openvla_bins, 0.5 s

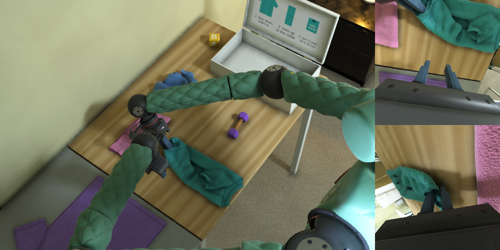R -75 87 1961, 48 75 45, -61 -8 79, 17. L -103 162 1791, 16 46 88, 77 49 -40, 38. Base. Camera 1670, -4 -58 -81

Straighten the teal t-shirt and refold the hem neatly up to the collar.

122 122 130 129 126 129 46 128 128 128 128 128 128 88 128 128 128
